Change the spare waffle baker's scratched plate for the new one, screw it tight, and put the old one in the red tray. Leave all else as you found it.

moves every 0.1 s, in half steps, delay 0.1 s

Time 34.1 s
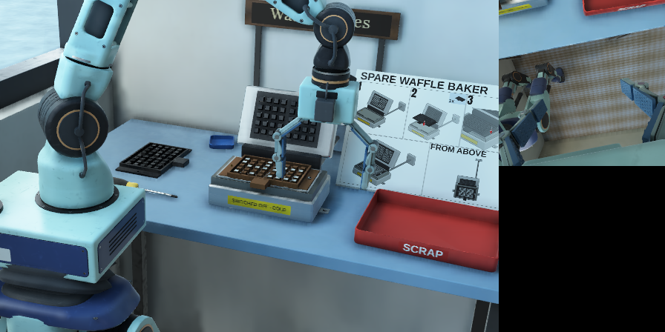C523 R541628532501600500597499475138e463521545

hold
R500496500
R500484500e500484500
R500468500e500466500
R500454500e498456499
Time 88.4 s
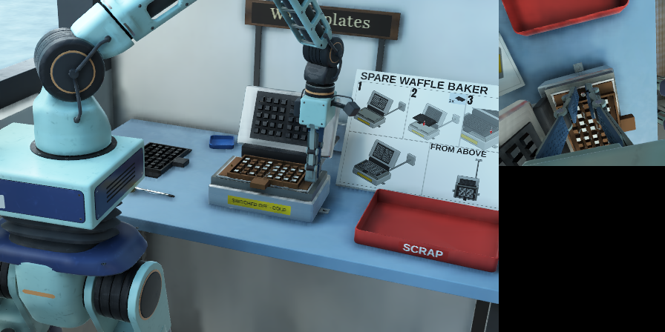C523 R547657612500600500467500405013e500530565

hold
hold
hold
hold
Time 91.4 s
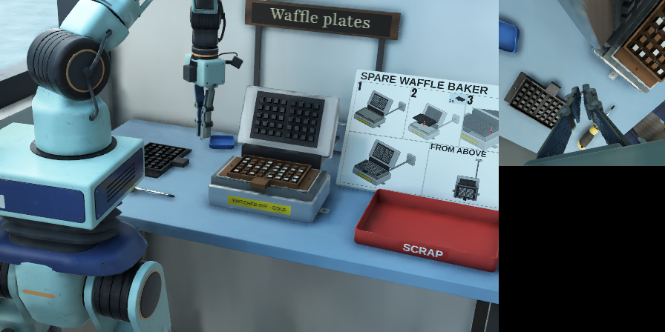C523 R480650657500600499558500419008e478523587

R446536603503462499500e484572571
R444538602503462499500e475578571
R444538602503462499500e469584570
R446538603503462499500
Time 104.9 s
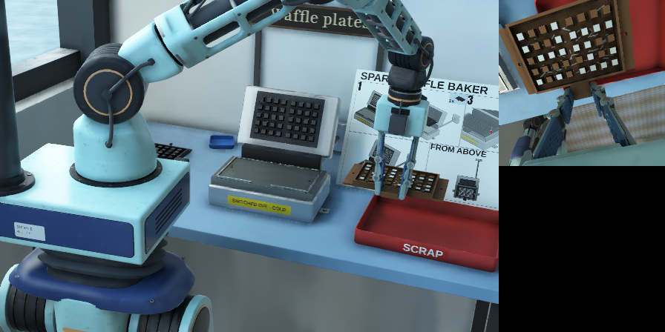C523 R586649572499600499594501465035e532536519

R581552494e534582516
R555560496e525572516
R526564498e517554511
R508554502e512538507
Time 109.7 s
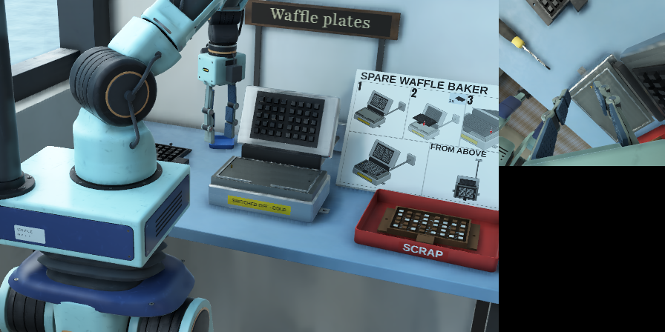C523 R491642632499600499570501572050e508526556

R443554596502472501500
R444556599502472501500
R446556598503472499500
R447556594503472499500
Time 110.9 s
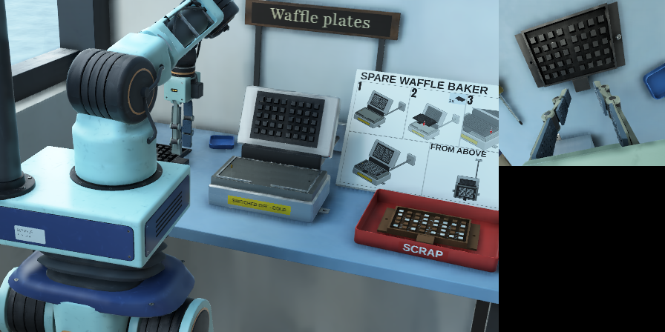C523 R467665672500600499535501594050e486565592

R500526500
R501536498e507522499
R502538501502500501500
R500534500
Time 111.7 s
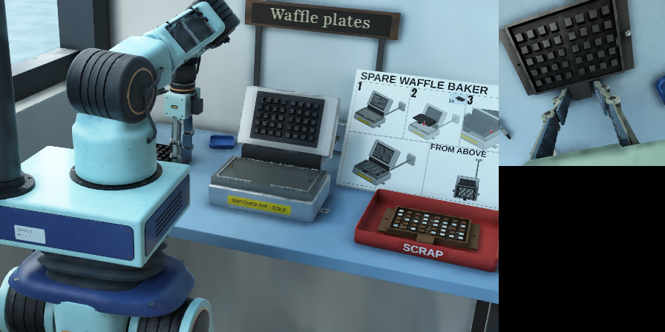C523 R467675672500600501535499594050e487570593

R500500500500500500460
R500500500500500500460
R500500500500500500460
R500500500500500500460
R500500500500500500490
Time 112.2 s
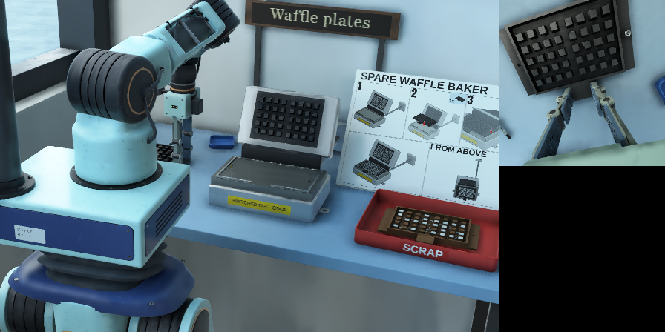C523 R467675672500600501535499594036e487570593

R500500500500500500490
R500500500500500500490
hold
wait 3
R498478499
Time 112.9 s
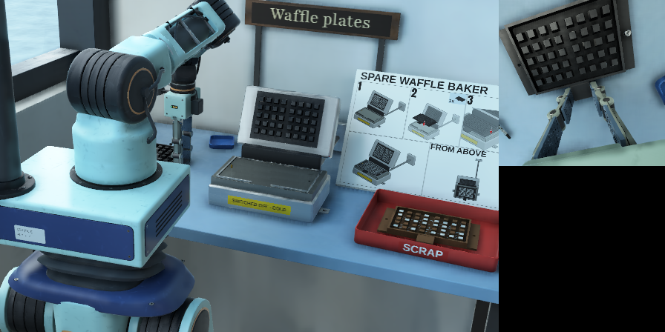C523 R467675672500600501535499594035e487570593

R496454500498502499500
R487426507
R482410508
R483404507
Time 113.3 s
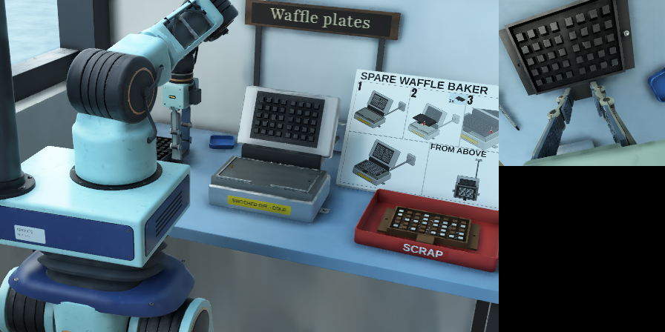C523 R466667672501600500535500594035e486565593

R489408503
R496426503e503470490
R499444502
R500470500
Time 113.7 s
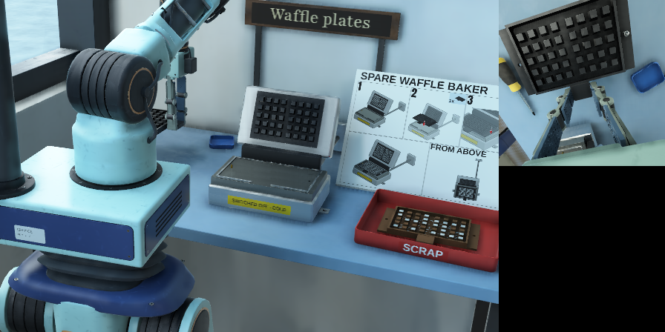C523 R463648673501600500535500594035e484556591

hold
R500498500
hold
hold
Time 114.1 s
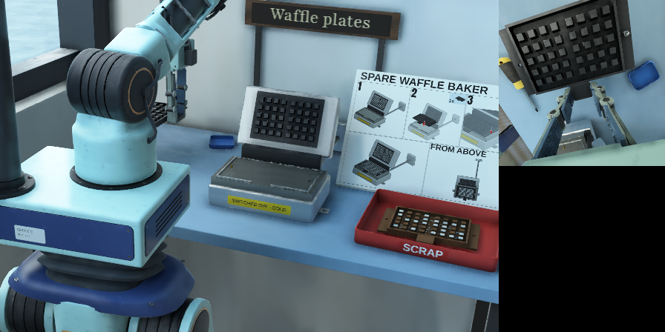C523 R463644673501600500536500593035e484554590

hold
R504496477501508503500
R506494451501518503500
R513488423503528504500
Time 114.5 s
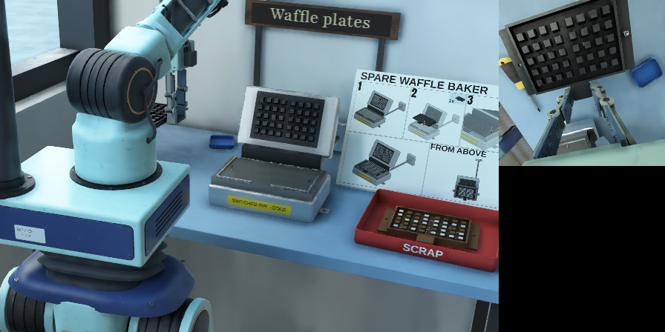C523 R464645670501600500540500592035e486552589

R515488401501536503500e551428439
R517488389498540504500
R516488388498542504500
R516490388498542504500
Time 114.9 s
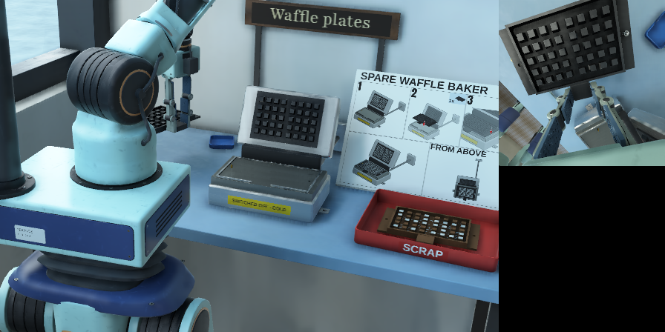C523 R467643648501600501564499577035e495536576

R515490390496540503500
R516488388496542503500e504436429
R516488391499542502500e496440427
R519490390499542502500e488440425
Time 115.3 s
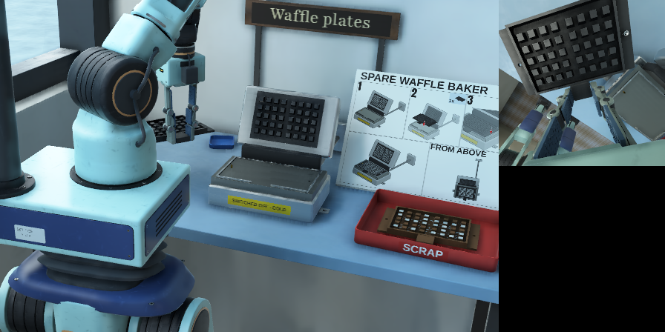C523 R470641623500600500585500553035e497520560

R526490394499544502500e484446425
R543492405499546502500e486456429
R561496422499548502500e493468437
R582500449500550500500e506484451
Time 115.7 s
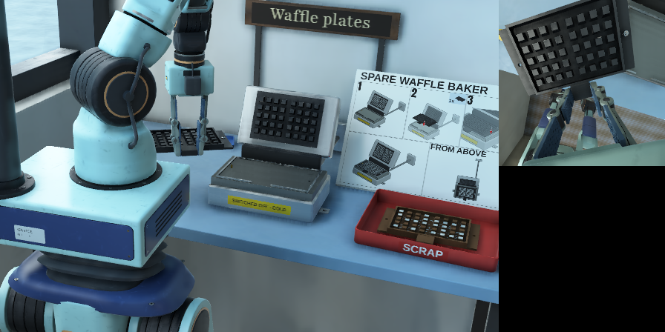C523 R478640601500600500598500520035e494508544

R602504471500550500500e519498465
R610506490502544501500e529512480
R610508503502542501500e535518490
R601510516501536498500e537524504
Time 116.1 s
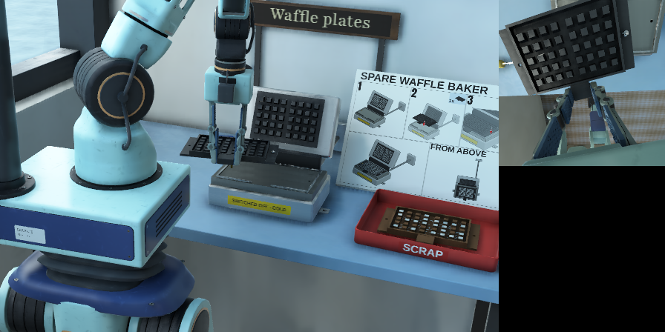C523 R500642595499600499599501484035e498507536

R584516525502528496500e536530513
R552524526504514497500e526528519
R522528523504504497500e517524523
R503526515e507516520
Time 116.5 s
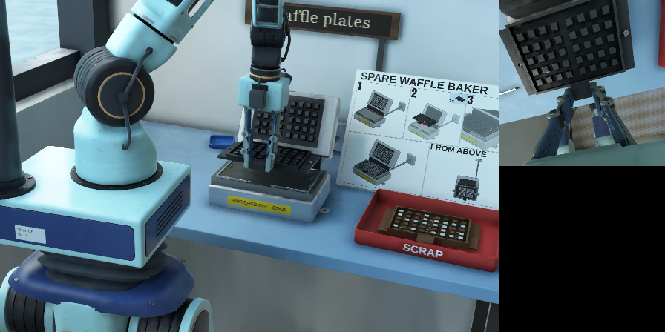C523 R516647600498600499594501467035e506514539

R499520506e502510513
R500518500e502506508
R500516500e503506506
Re503504504
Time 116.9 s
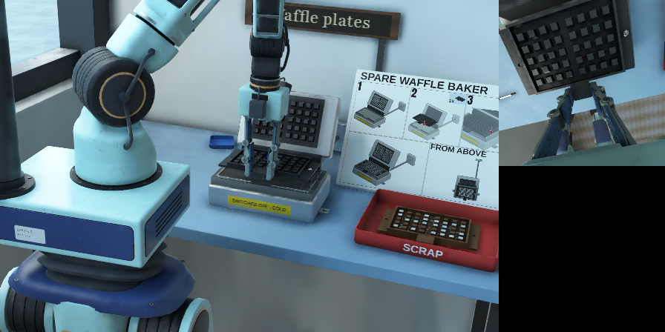C523 R516652601499600499594500467035e508517543

R498500499
R500496500
R500498500504500497500
hold
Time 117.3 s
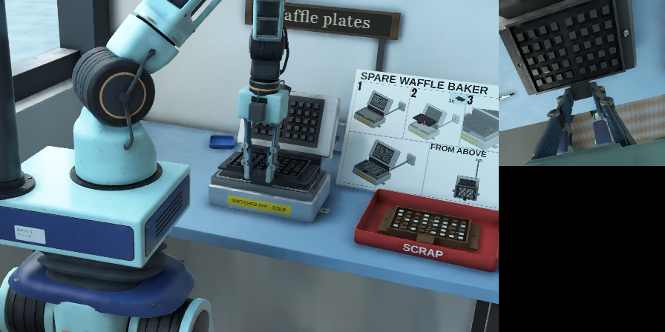C523 R516653601499600499594500467035e509518543

R500496500
hold
hold
R501498503
R503498504
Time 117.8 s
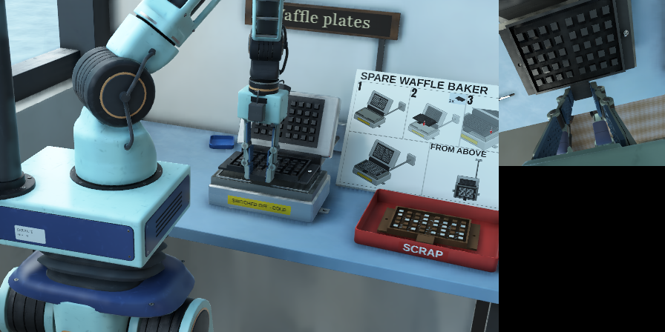C523 R516653601500600500594500467035e508518543

R504496502
R504496502
R502504501
R500512500
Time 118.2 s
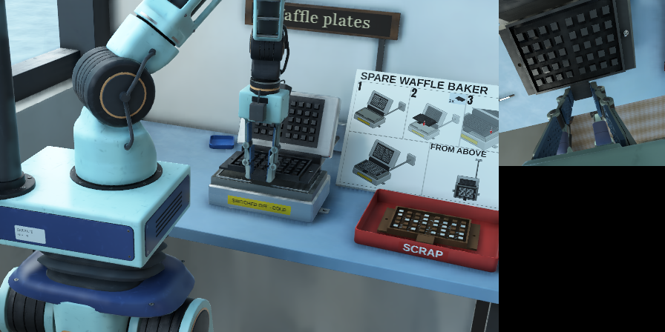C523 R516653602500600500594500467035e509518543

R500514500
R500512500
R500508500
R500508500
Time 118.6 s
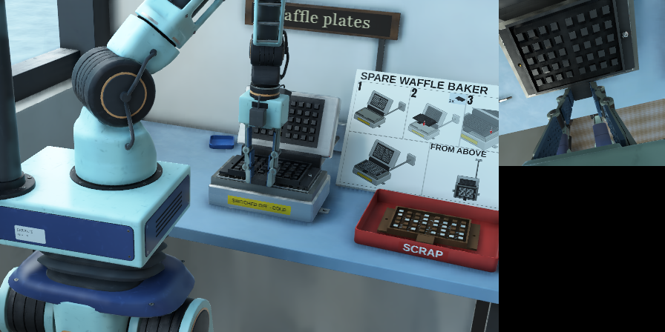C523 R516656602500600501594500467035e509519545

R500510500
R500510500
hold
hold
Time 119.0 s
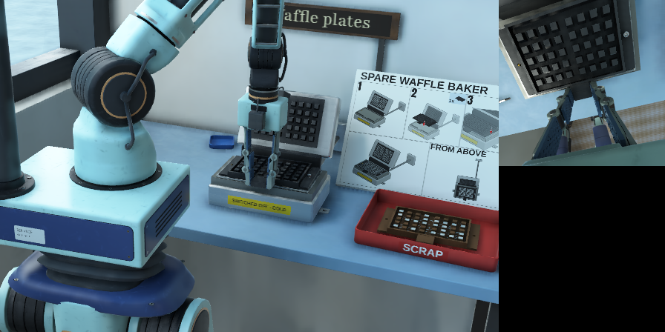C523 R516657602501600501595499468036e509520546

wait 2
R500504500502502501500
hold
R499504502
R497504501
hold
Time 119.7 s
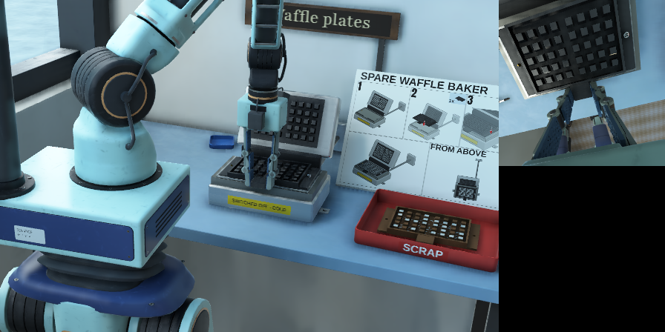C523 R516658602501600500594499467035e509520546

hold
R502500501
R502500501
hold
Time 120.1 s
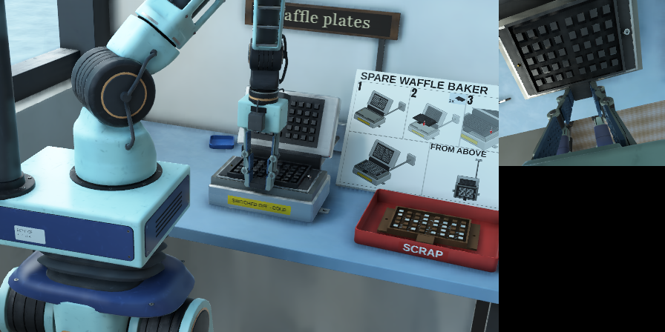C523 R516658602500600501594500466035e510520546

hold
R500498500503500499500
hold
hold
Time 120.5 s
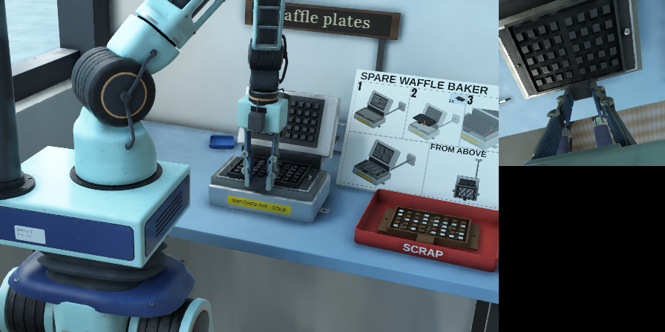C523 R516658602500600501594500467035e509520546

hold
hold
R500500500500500500517
R502502501497500501500
hold
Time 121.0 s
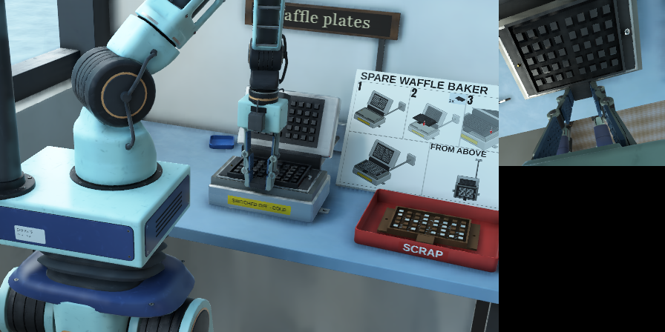C523 R516658602500600501594500467037e510520546

hold
hold
hold
hold
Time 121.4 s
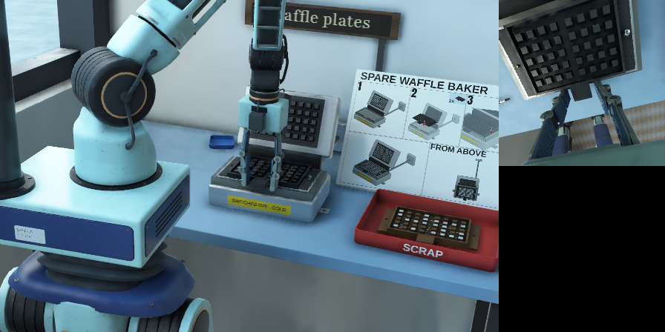C523 R516658602500600500594500467053e510521546

hold
R497480501500500500496
R490460501498496499500
R466446509495482502500
R438442521492466502500
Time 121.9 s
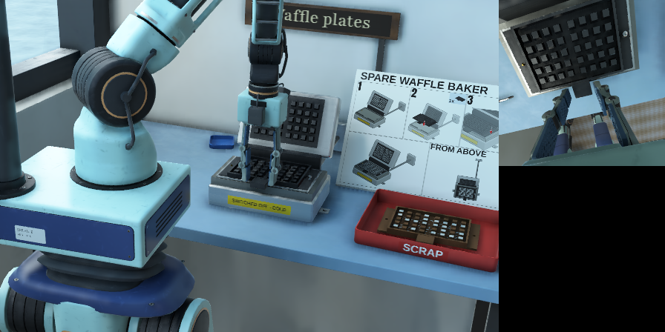C523 R515654602500600500595499468049e508518545

R413456530487454502500
R399478531486446501500e480510546
R393504533484444500500
R395520534484446500500
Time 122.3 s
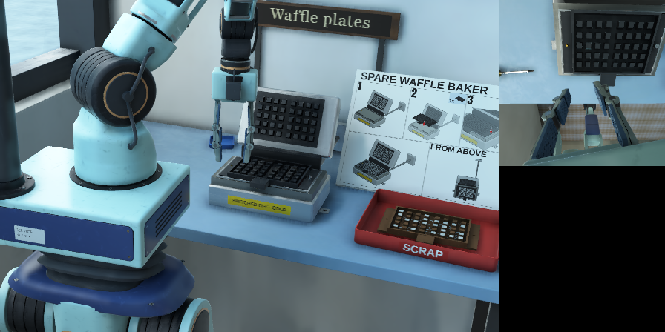C523 R498645608501600491600499500049e502516549

R392528535485446499500
R392528535487446495500
R393526533489448494500e449546581
R395526534489448494500
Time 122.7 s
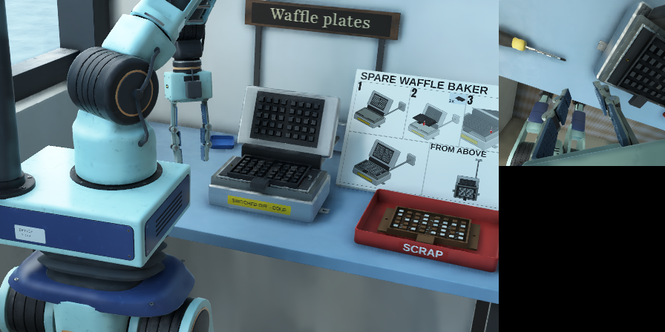C523 R474650615509598481591500540049e494524567

R397528535489448494500
R394528536489446492500
R395526534492448489500
R395526534494448490500e408554552
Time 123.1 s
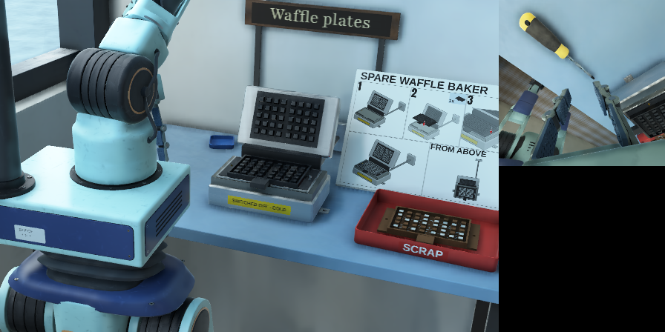C523 R451656623522595478568501573049e478535584

R400526532494450490500e408556543
R410524531496454491500e409550533
R430518523498464492500e429536518
R455512516501476494500e451524510
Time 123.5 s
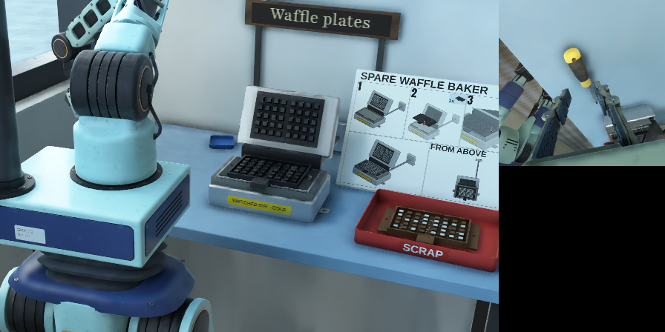C523 R429661630537592485536501593049e457547594

R477506508
hold
hold
hold
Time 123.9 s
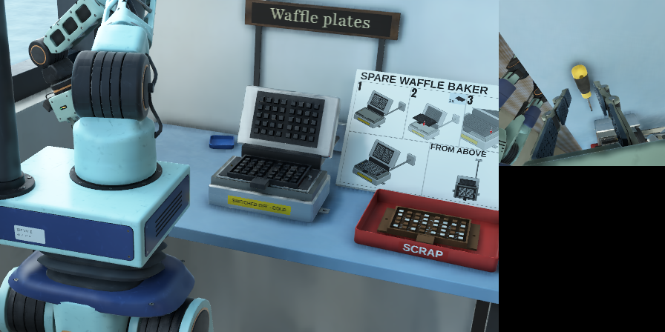C523 R422663632541590489526500597049e451551595

hold
R504514500
R511528501499500502500
R515540501
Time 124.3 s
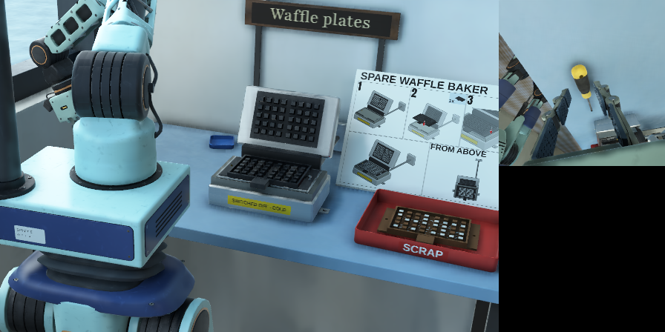C523 R423664632541590489526500597049e451551595

R516542500
R515536497500502500500
R511526497
R508514498
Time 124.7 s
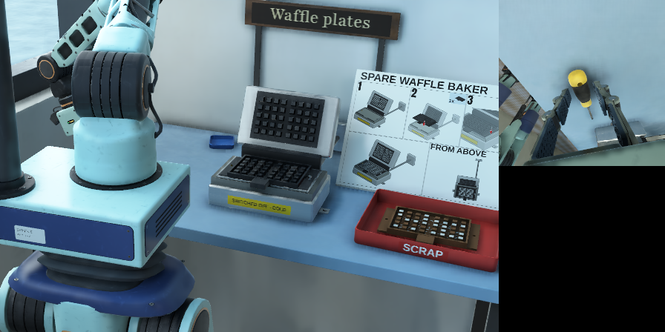C523 R426672632541591488527501596049e452555597

hold
R500500500
hold
R500500500500500500479
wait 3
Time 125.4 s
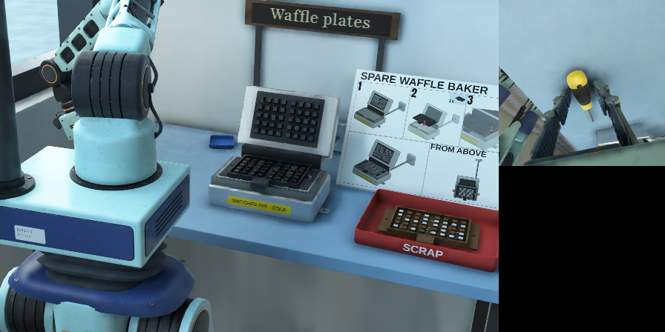C523 R427674632541591488527500596049e452556597

hold
hold
hold
hold
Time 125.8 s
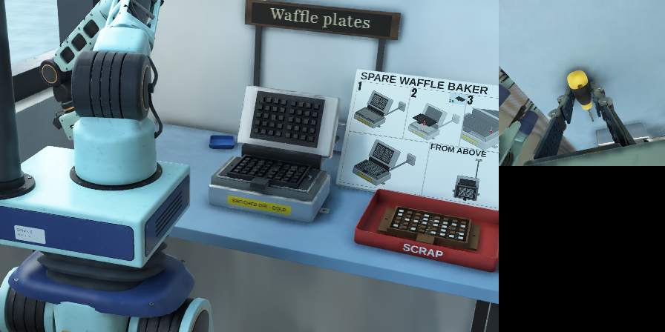C523 R427674632541591488527500596033e452556597

R500500500500500500492
hold
hold
R495480504503502511500
